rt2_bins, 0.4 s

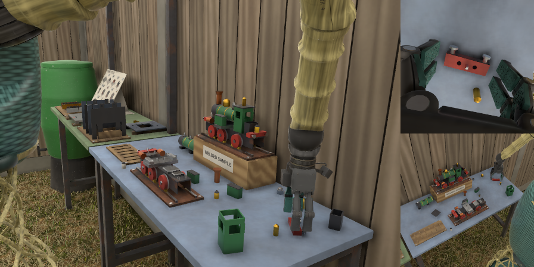R 632 -523 33, 0 1 -100, -77 -64 0, 88. Base. Camera -166 -903 484, 71 65 -26, 68 -73 2

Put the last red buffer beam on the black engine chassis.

0 128 128 118 128 128 128 55 128 128 128
